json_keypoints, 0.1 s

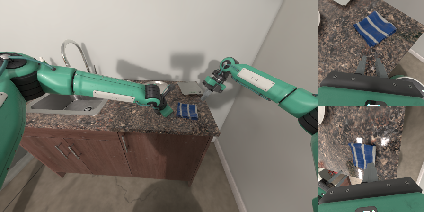R 687 -309 1008, 1 41 -91, -4 -91 -41, 0. L 607 -100 972, 38 -46 -80, -88 -45 -16, 27. Camera 143 -8 1380, 79 -6 -61, -7 -100 0
{"right": {"points": [685.2, -358.8, 1116.8, 687.0, -300.0, 1011.7, 686.2, -318.2, 1003.4]}, "left": {"points": [561.2, -45.1, 1068.3, 586.4, -110.3, 967.9, 627.6, -89.1, 975.5]}}

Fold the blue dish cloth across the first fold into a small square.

{"right": {"points": [685.2, -358.9, 1116.8, 687.0, -300.1, 1011.7, 686.2, -318.3, 1003.4]}, "left": {"points": [561.7, -43.2, 1069.7, 585.9, -109.5, 969.8, 627.0, -87.6, 976.3]}}
